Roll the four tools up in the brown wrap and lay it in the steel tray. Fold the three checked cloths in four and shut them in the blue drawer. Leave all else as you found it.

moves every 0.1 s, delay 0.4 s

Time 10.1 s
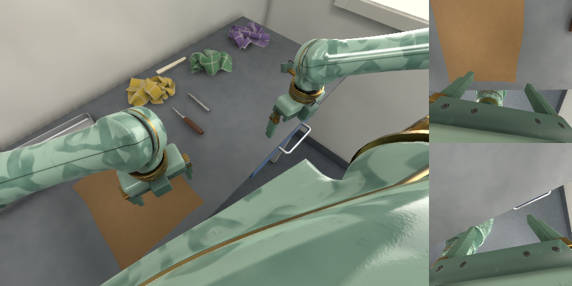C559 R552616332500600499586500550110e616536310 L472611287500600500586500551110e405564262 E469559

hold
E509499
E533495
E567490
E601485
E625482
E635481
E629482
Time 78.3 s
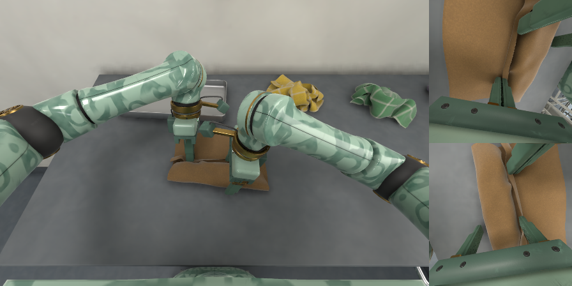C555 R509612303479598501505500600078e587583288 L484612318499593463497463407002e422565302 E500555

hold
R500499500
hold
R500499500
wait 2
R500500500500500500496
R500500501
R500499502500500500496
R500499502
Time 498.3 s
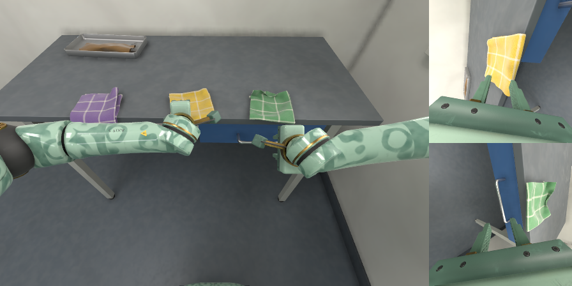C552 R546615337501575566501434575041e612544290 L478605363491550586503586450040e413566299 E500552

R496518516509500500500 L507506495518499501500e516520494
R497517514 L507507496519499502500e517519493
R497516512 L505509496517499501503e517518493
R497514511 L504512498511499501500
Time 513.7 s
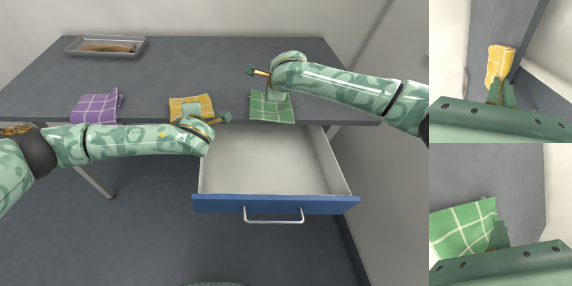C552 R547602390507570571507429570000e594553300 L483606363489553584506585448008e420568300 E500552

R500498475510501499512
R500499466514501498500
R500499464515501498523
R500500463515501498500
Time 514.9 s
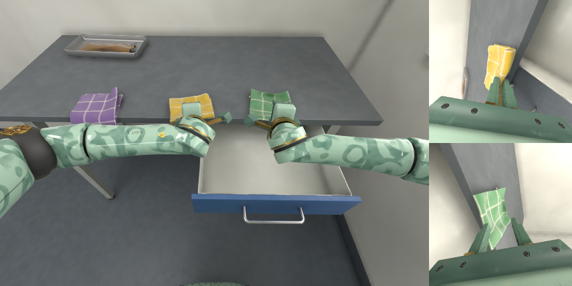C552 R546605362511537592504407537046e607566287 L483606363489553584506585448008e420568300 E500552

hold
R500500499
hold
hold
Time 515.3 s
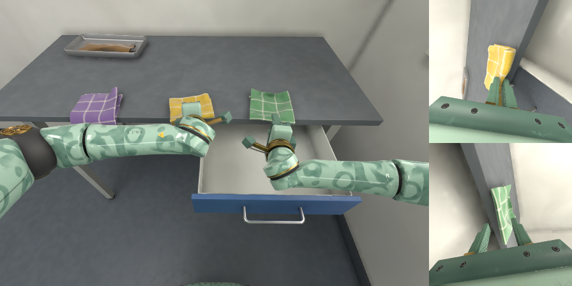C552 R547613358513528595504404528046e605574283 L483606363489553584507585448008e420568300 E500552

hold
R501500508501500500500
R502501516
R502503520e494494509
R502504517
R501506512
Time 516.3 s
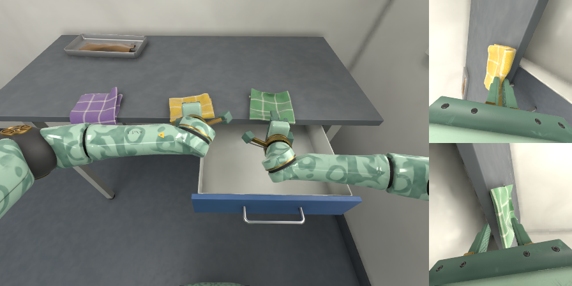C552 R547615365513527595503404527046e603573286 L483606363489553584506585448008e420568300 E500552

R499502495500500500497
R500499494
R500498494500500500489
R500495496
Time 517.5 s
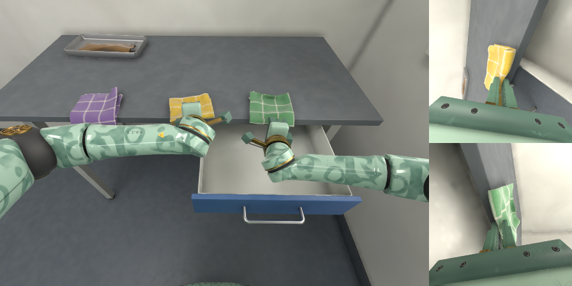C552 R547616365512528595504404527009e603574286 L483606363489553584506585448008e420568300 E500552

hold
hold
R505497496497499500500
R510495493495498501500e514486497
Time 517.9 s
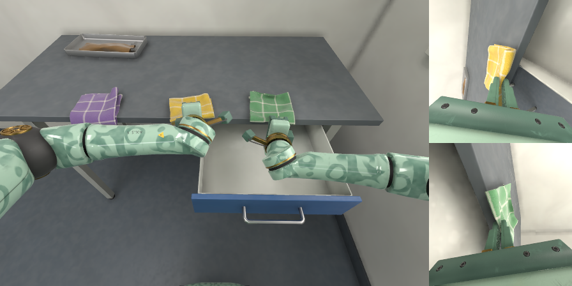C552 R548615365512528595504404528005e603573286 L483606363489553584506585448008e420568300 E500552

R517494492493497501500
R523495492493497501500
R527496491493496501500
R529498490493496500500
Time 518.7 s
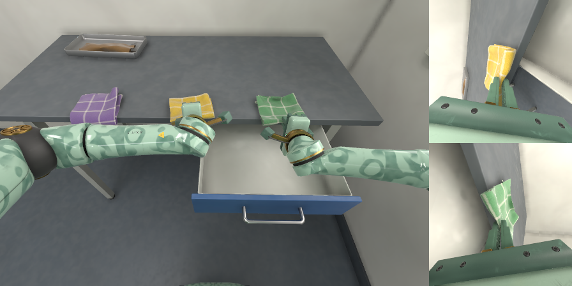C552 R558613361506540592503408540005e614565281 L483606363489553584506585448008e420568300 E500552

R510513489492499500500e507491495
R505515489493500500500
R501517489493500500500
R501516490493500500500
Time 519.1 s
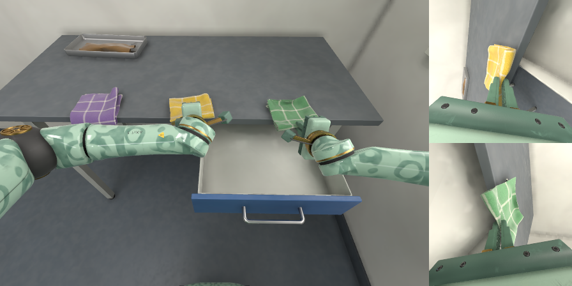C552 R568615357502549587501413549005e623558274 L483606363489553584506585448008e420568300 E500552

R500510493495500500500
hold
hold
hold
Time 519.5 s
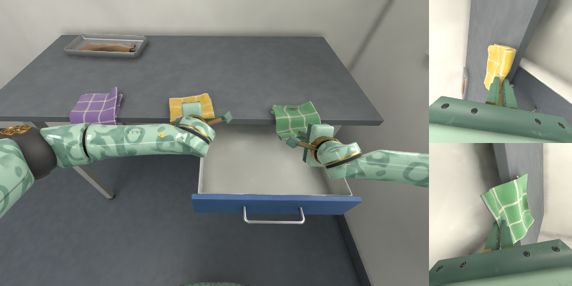C552 R570621352501558582501418558005e624556272 L483606363489553584506585448008e420568300 E500552

hold
hold
hold
hold
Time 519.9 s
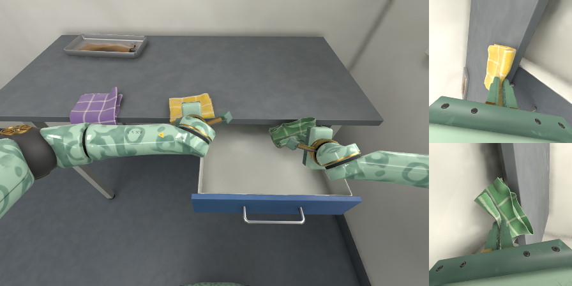C552 R570623351501560580501420560005e624556272 L483606363489553584506585448008e420568300 E500552

hold
hold
hold
hold
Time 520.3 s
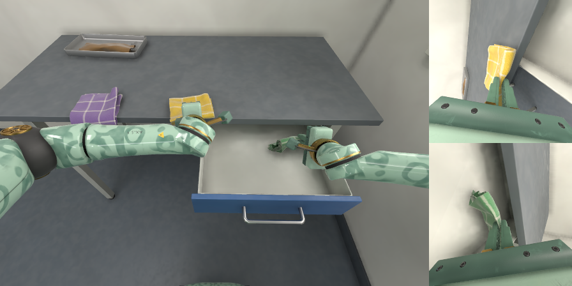C552 R570623351501560580501420560005e624556272 L483606363489553584506585448008e420568300 E500552

hold
R500500494496500500500
R500501488492500500500
R500503485491500500500
R499505485490500500500
R500508485489500500490
R500510485488500500500
R500513486488500500500
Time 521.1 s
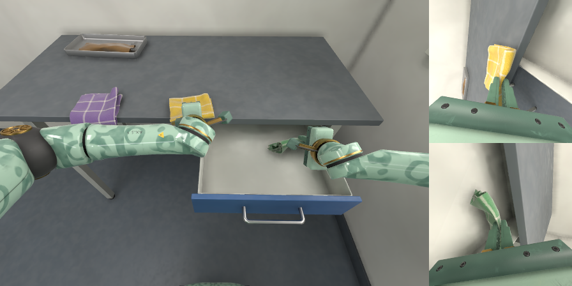C552 R570623349501564577501423564005e625555271 L483606363489553584506585448008e420568300 E500552

R499514488488500500500
R499516489487500501500
R500516489487500501500
R500516489488500500500
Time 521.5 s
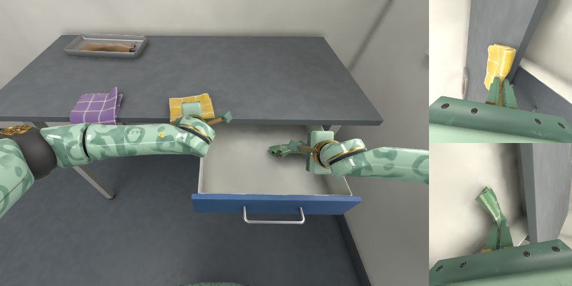C552 R570626343501575566501434575004e625553271 L483606363489553584506585448008e420568300 E500552

R500516491488500500500e493497510
R500515492489500500500
R500513494490500500500
R500511494491500500500
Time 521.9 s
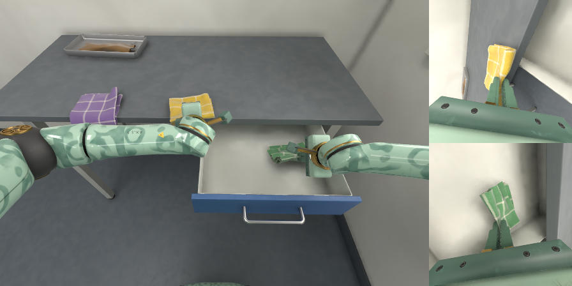C552 R570633338501586552501448586004e624553273 L483606363489553584506585448008e420568300 E500552

R499508496492500500500
R499504497
R500501499
hold
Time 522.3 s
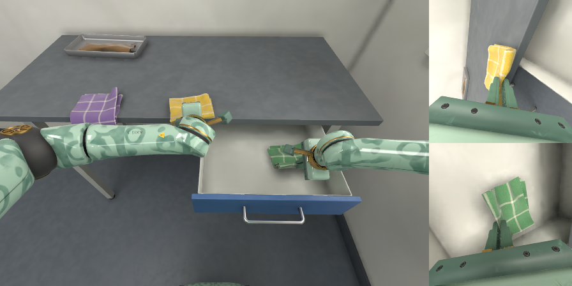C552 R570640335501593538501462593004e622553277 L483606363489553584506585448008e420568300 E500552

hold
hold
R500499498496500500512
R500498496491500500528
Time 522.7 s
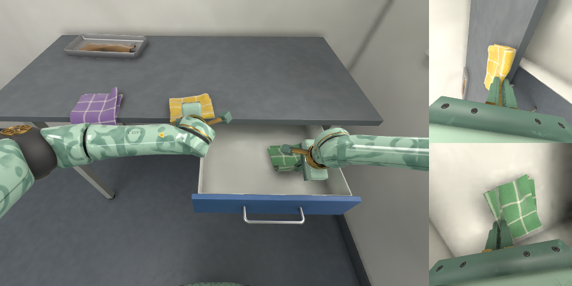C552 R570642334501595531501469595004e620553279 L483606363489553584506585448008e420568300 E500552

R499498494488500501500
R500498491487500501500
R500497490486500500500
R500498490485500500500
R499499489485500500500
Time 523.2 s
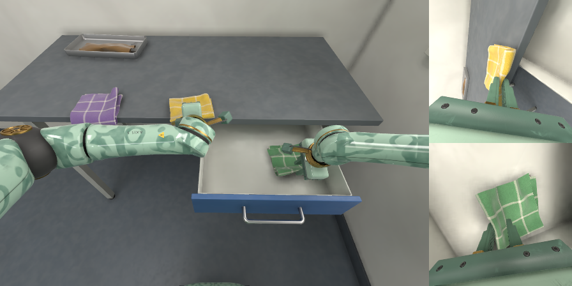C552 R570642333501597526501474597032e620552280 L483606363489553584506585448008e420568300 E500552

R500500488485500500494
R500501488486500500500
R500502488488500500500
R499502491492500500500
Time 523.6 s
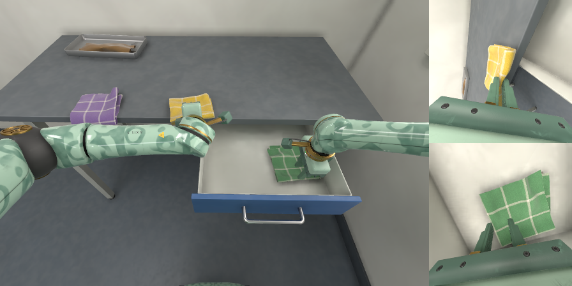C552 R570641329500600506502494600032e617550283 L483606363489553584506585448008e420568300 E500552

R500498494496500500500
R500486500502500500500
R500472505507500500500e511482493
R500461508511500500500e514476490
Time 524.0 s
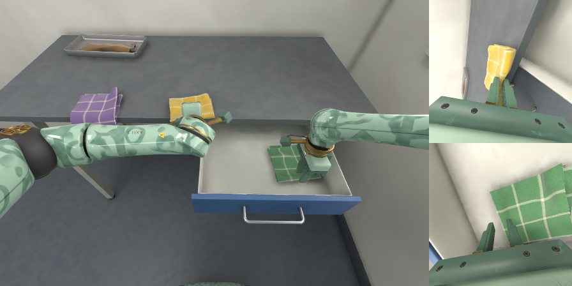C552 R570641325500599487502513599026e614550286 L483606363489553584506585448008e420568300 E500552

R500455510513500500500
R500454510513500500500
R499459509512500500500
R499475505507500500500
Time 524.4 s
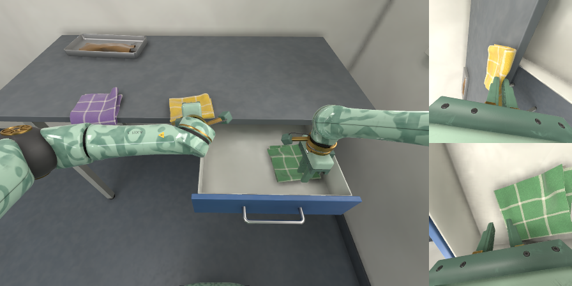C552 R570636324500599488501512599026e616547285 L483606363489553584506585448008e420568300 E500552

R500490502
hold
hold
hold
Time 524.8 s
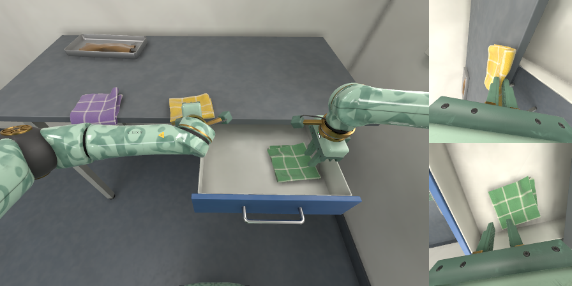C552 R570618329500600506502494600026e622538280 L483606363489553584506585448008e420568300 E500552

R503498490 L508497499
R507497480 L517495498
R511496474 L527493497499501500500
R512495472499500500503 L534492497498503499500
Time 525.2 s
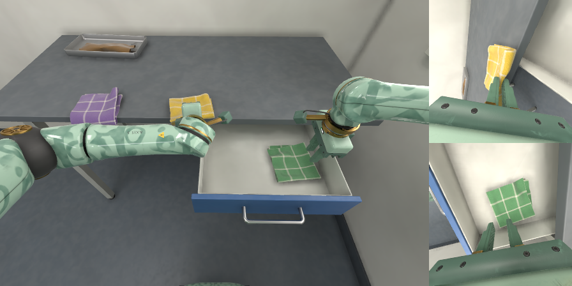C552 R570616329500600508502492600026e622537279 L483607363489553584506585448008e420568300 E500552

R512495472 L538491497498503499500e530496507
R511495472 L540490496498504500500e533494507
R511496472498500499500 L543490495498504500500e535494505
R511496473 L543489494498504500500e535495503
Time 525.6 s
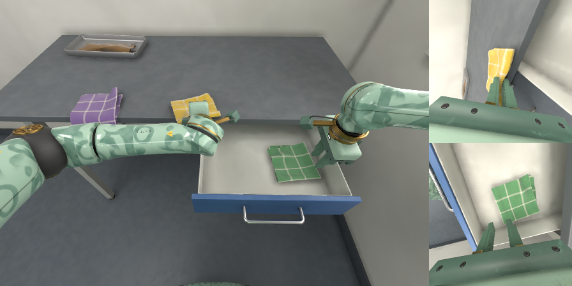C552 R573615323500600509502492600026e626537274 L490605363489553584506585447008e425569301 E500552

R510496475 L542489494499504500500e535494501
R508496478499500500500 L540488493500504500500e533494499
R507496481 L538487492500503499500e532493498
R506497484499500500500 L536488491500503499500
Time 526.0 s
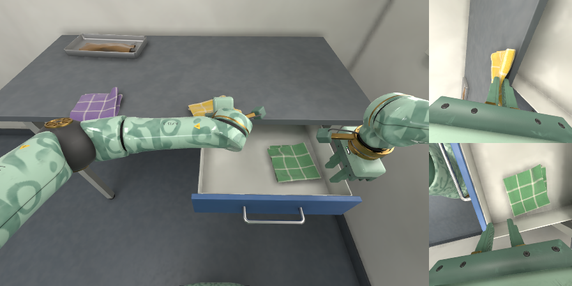C552 R577613311500600507502493600029e632537263 L506601361494556582504583444008e439567303 E500552

R504499490 L532488490500503500500
L526489489
L519491487500502500500
L513494486
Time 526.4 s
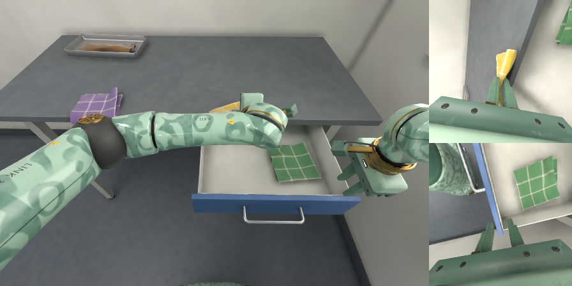C552 R581611302500600506502494600029e635537254 L523597358498557582501582443008e453565303 E500552

L507497486
L503501488
L500507493
L499513498
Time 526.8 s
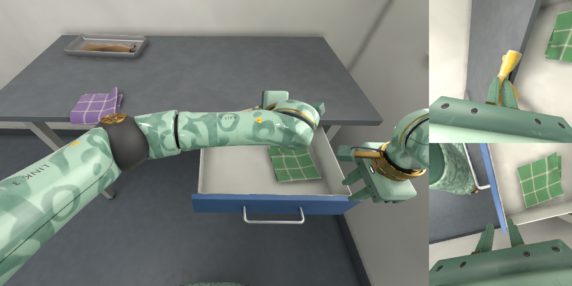C552 R582611299500600506502494600029e636538251 L535593354500558582499582442008e463563301 E500552

L499521502
L500526505e500504498
L500529507e501503498
L500528508
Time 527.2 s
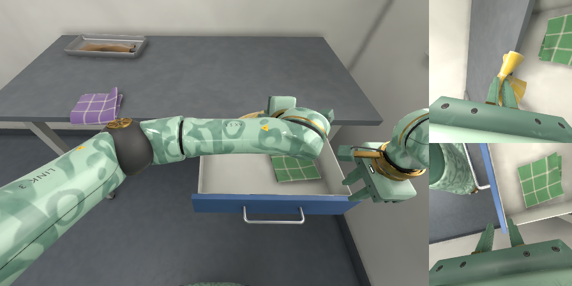C552 R582611299500600505502495600029e636538251 L537593349501558582499582442008e464565300 E500552

L500524506500501499500
R500499499 L500517504
L499510502
hold
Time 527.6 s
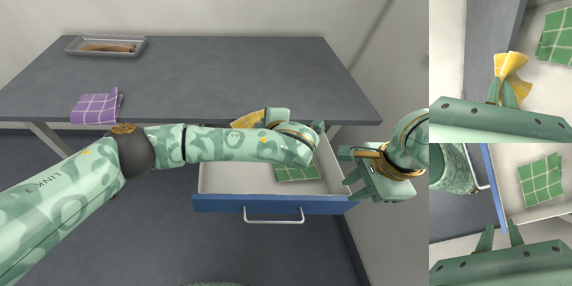C552 R582611299500600505502495600029e636538251 L537604351501557582499582443008e465567299 E500552

hold
hold
hold
hold
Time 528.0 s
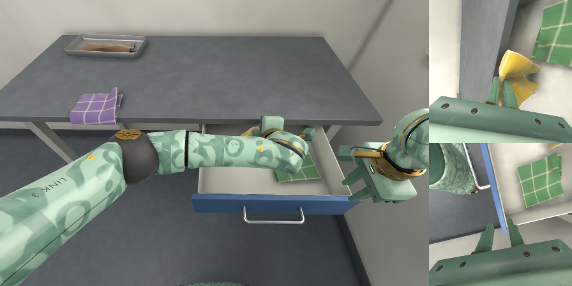C552 R582611299500600505502495600029e636538251 L537612353502557582499582443008e465569298 E500552

hold
hold
hold
hold
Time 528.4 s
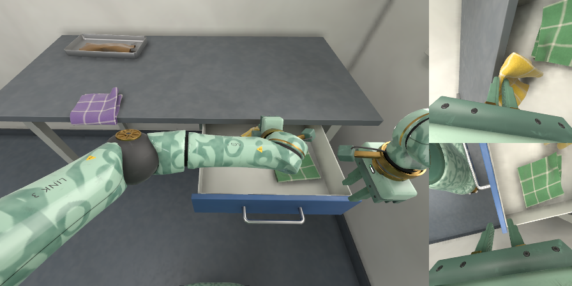C552 R582611299500600505502495600029e636538251 L537612354502557582499582443008e465569298 E500552

hold
hold
hold
hold
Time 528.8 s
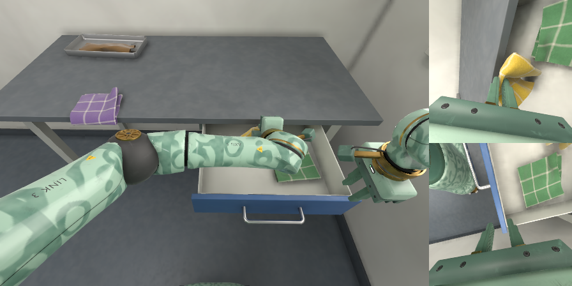C552 R582611299500600505502495600029e636538251 L537612354502557582499582443008e465569298 E500552

hold
hold
hold
hold
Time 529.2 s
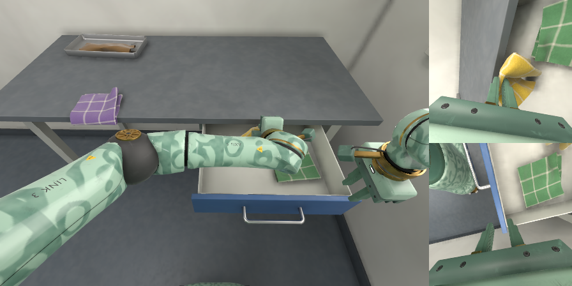C552 R582611299500600505502495600029e636538251 L537612354502557582499582443008e465569298 E500552

hold
hold
hold
hold
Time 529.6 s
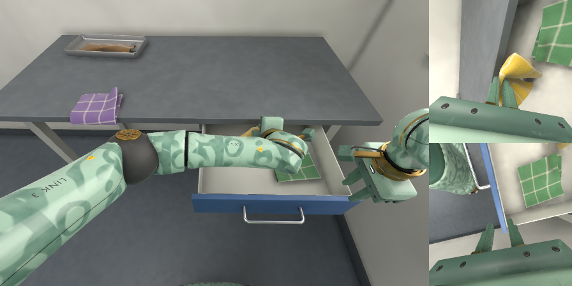C552 R582611299500600505502495600029e636538251 L537612354502557582499582443008e465569298 E500552

hold
hold
hold
hold
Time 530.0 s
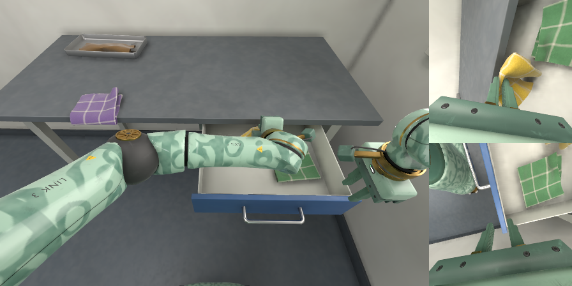C552 R582611299500600505502495600029e636538251 L537612354502557582499582443008e465569298 E500552

hold
hold
hold
hold
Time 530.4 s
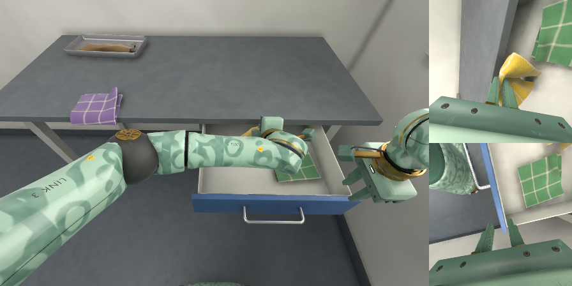C552 R582611299500600505502495600029e636538251 L537612354502557582499582443008e465569298 E500552

L499497500494500501500
L499495501487500501500
L499494501483500500500
L500495500483500500500
L500495500483500501500
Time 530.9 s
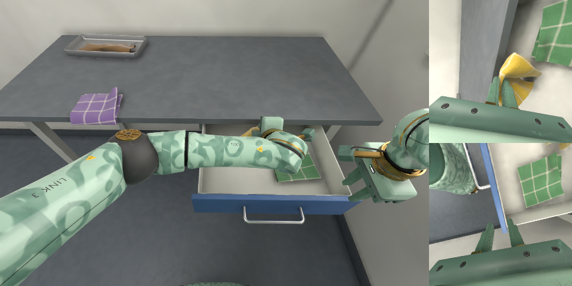C552 R582611299500600505502495600029e636538251 L537612354502557582499582443008e465569298 E500552

L500495499483500501500
L499495498483500500500
L499495499483499500500
L499497499483499500500
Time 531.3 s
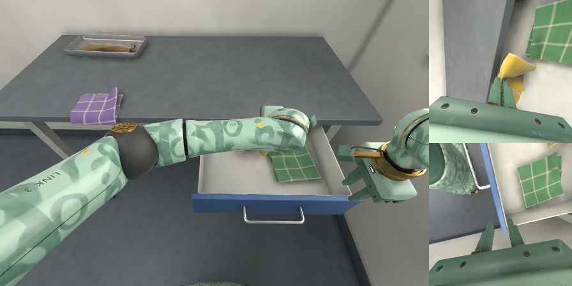C552 R582611299500600505502495600029e636538251 L536610354501573568499568427003e466566299 E500552

L500498497484500500500
L500498497486500500500
L500497497488500500500
L500498497490500500500
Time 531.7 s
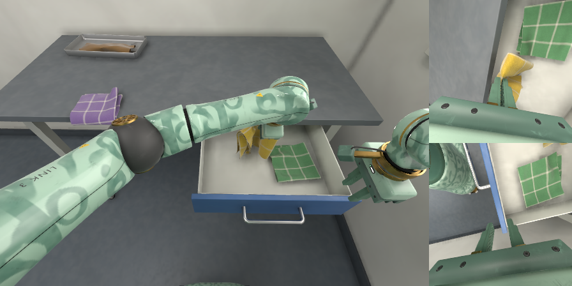C552 R582611299500600505502495600029e636538251 L536608354501588548499548412003e469562299 E500552

L500499498492500501500
hold
hold
hold
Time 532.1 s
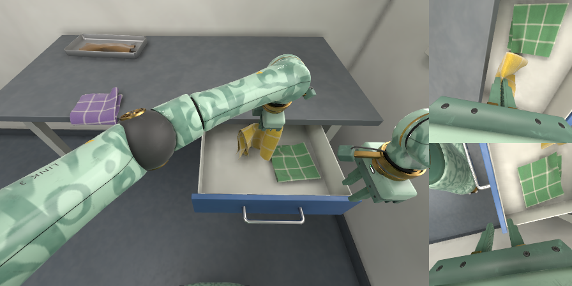C552 R582611299500600505502495600029e636538251 L536608352501596528498528404003e475557298 E500552

hold
hold
hold
hold
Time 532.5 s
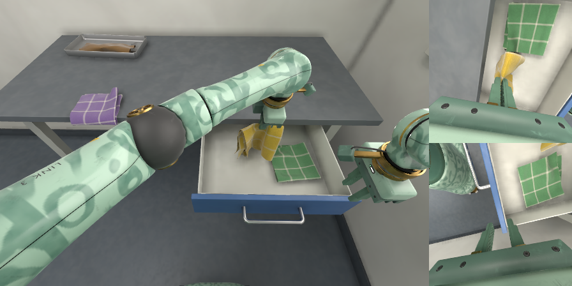C552 R582611299500600505502495600029e636538251 L536608352500598521498521402003e478555297 E500552

hold
L499497490498500500500
L499494481
L499493474497500500500e483508506
L499494470497500500500e484507506
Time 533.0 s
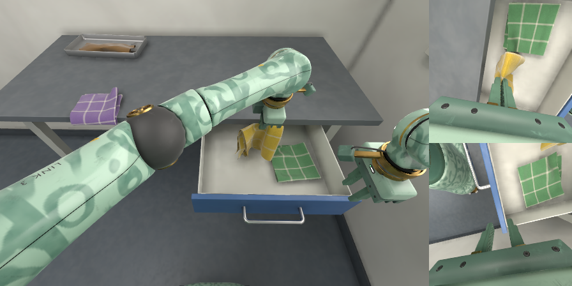C552 R582611299500600505502495600029e636538251 L536608352500598521498521402003e478555297 E500552

L500496466496500500500
L500498465
L499500467496500500500
L499502470
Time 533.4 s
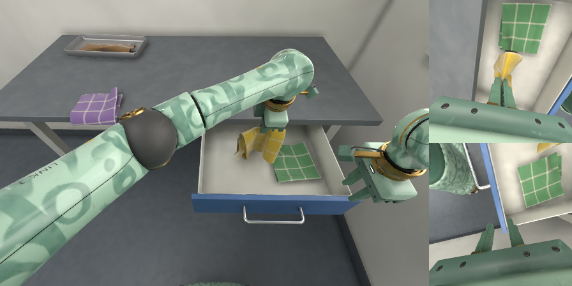C552 R582611299500600505502495600029e636538251 L536606346500598519498519402003e474557299 E500552

L500505475
L500508480
L500509488
L500509496
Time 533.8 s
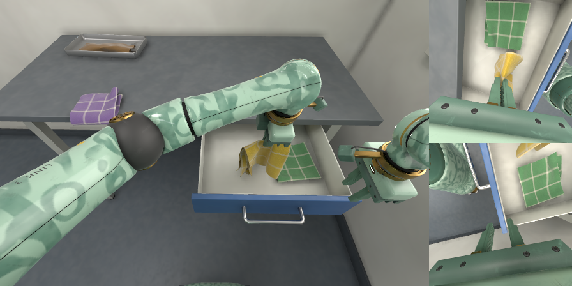C552 R582611299500600505502495600029e636538251 L536605332501599516498516401003e468561300 E500552

L500510505
L500511511501500500500
L500514516503500500500
L500517518505500500500
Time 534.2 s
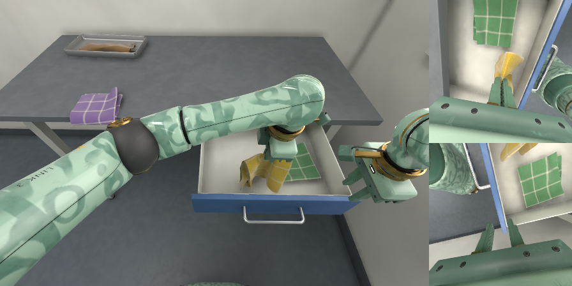C552 R582611299500600505502495600029e636538251 L536608324501599515498515401003e466564300 E500552

L500519519506500499500
L500520520506500499500
L500521521505500500500
L500521519505500500500
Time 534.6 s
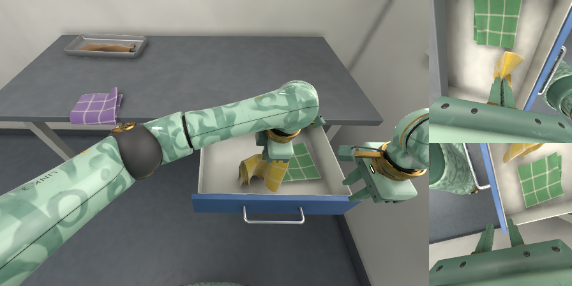C552 R582611299500600505502495600029e636538251 L536613328500599516498516401003e468566298 E500552

L500513512
hold
L500500500
hold
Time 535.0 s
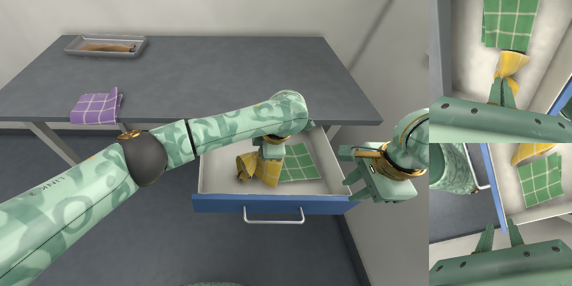C552 R582611299500600505502495600029e636537251 L536621337500597523498523403003e470568296 E500552

hold
L500507509503500500500
L499514517506500500500
L499518520509500499500
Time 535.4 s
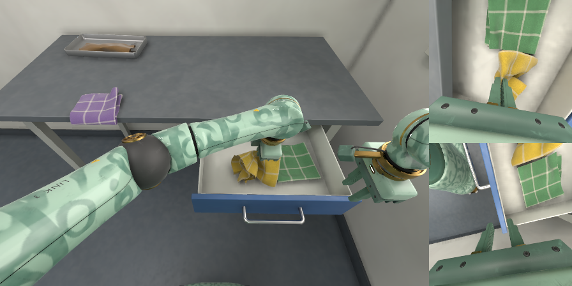C552 R582611299500600505502495600029e636538251 L536625340500597526498526403003e470569296 E500552

L500518519510501499500
L500518518510501499500
L501516516510500499500
L501514513510500500500
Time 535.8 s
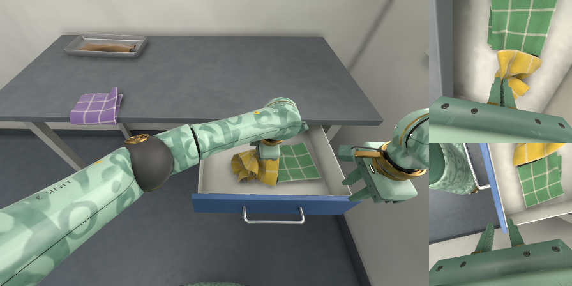C552 R582611299500600505502495600029e636538251 L536628343500596529499529404003e472569295 E500552

L500512511508500500500
L500508506505500500500
L500503502
hold
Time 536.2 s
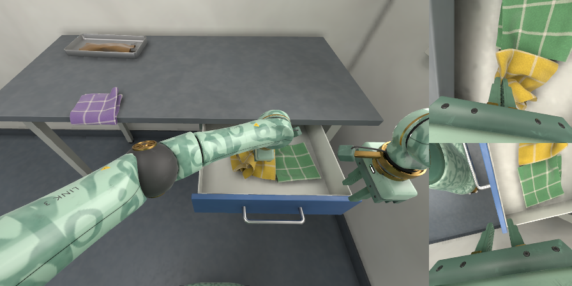C552 R582611299500600505502495600029e636537251 L536636351501591542499542409003e474571293 E500552

hold
hold
hold
hold
